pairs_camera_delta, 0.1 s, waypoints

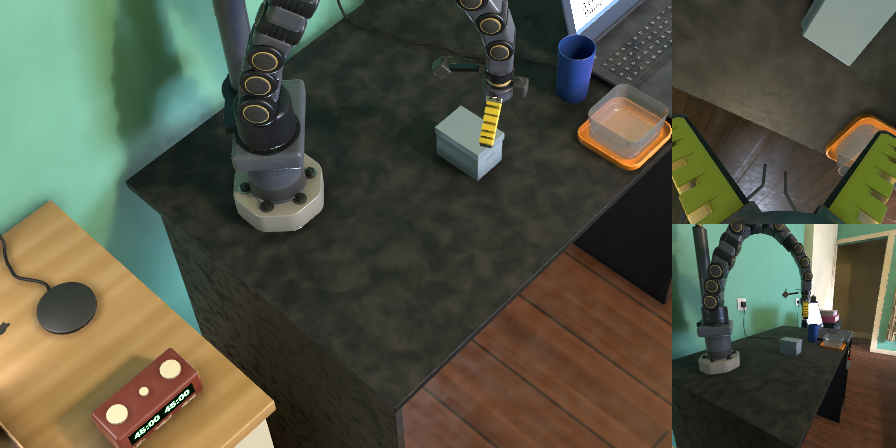R 266 -176 1851, 8 60 79, 34 -77 54, 88. Camera 2330, -8 -60 -80

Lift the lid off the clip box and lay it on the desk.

position x=-12 y=-12 z=+27 rotation rx=+0.4 ry=+3.0 rz=+4.1 grip=-1
